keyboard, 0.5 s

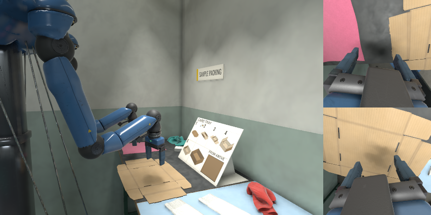R -34 358 953, 3 99 12, 71 7 -70, 86. L -176 347 1264, 8 99 13, 0 13 -99, 94. Base. Camera 462, 0 10 100, 100 1 0

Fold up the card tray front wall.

R> a5 f14 w4 i5 q17 l2 x8 L> a15 f12 s66 i6 e17 l2
